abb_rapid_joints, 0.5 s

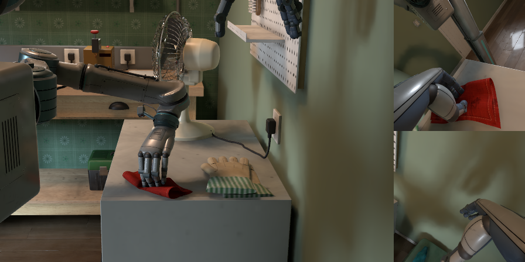R joints 146 -2 73 61 93 93 -161, 504 145 425, 0 0 -100, 97 25 0, 93, tips 15 -10 122, 21 103 119, 4 105 123, -13 105 119, -28 101 98. L joints 86 121 80 104 -20 -116 -80, 223 493 15, 0 0 -100, 14 99 0, 16, tips 16 -34 120, 21 -66 123, 4 -65 122, -12 -63 119, -27 -65 108. Torso joints 826. Camera 592 -723 501, -20 94 -27, 98 21 2
T_ROB_R: MoveAbsJ [146.0,-2.1,73.1,60.6,92.7,93.0,-161.5], vmax, fine, tool0;
T_ROB_R: g_MoveTo 93.1;
T_ROB_R: Set_thumb [14.8,-9.7,122.0];
T_ROB_R: Set_index [21.3,103.4,119.1];
T_ROB_R: Set_middle [3.9,105.1,122.9];
T_ROB_R: Set_ring [-12.6,105.4,119.5];
T_ROB_R: Set_little [-28.4,101.5,98.4];
T_ROB_L: MoveAbsJ [86.5,120.9,80.4,103.8,-19.5,-115.6,-79.6], vmax, fine, tool0;
T_ROB_L: g_MoveTo 16.2;
T_ROB_L: Set_thumb [15.6,-34.4,120.5];
T_ROB_L: Set_index [21.2,-66.0,122.7];
T_ROB_L: Set_middle [3.8,-65.2,121.8];
T_ROB_L: Set_ring [-12.5,-62.7,119.1];
T_ROB_L: Set_little [-27.3,-64.5,108.0];
Set_torso [825.6];

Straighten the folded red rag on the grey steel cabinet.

T_ROB_R: MoveAbsJ [145.9,-2.3,73.1,60.3,92.7,93.1,-161.6], vmax, fine, tool0;
T_ROB_L: MoveAbsJ [84.9,113.9,81.5,103.1,-17.7,-127.0,-85.9], vmax, fine, tool0;
T_ROB_L: g_MoveTo 19.9;
T_ROB_L: Set_thumb [15.5,-31.8,121.6];
T_ROB_L: Set_index [21.2,-66.5,122.7];
T_ROB_L: Set_middle [3.8,-66.2,122.9];
T_ROB_L: Set_ring [-12.5,-62.1,119.1];
T_ROB_L: Set_little [-27.3,-63.7,108.0];
